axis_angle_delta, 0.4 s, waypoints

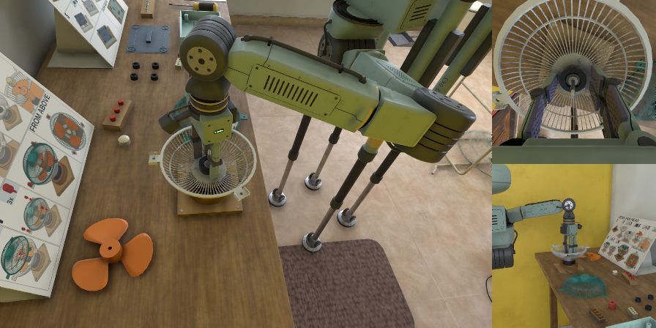R 661 89 104, 0 0 -100, -9 -100 0, 50. Base. Camera 844 437 575, -40 -50 -77, -84 53 10

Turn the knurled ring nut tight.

position: 0.0 0.1 0.0; rotation: 0.00 0.00 1.00 51.4
base: 0.0 0.0 0.0
